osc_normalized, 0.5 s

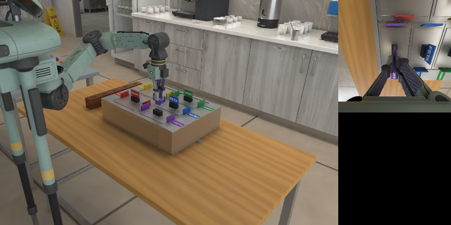R 608 -230 212, 0 0 -100, 100 2 0, 3. Base. Camera -274 -1110 750, 66 61 -44, 68 -73 2

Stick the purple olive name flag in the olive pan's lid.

[-0.008, -0.005, -0.034, -0.001, 0.001, -0.005, 1.00, 0.000, 0.000, 0.000]
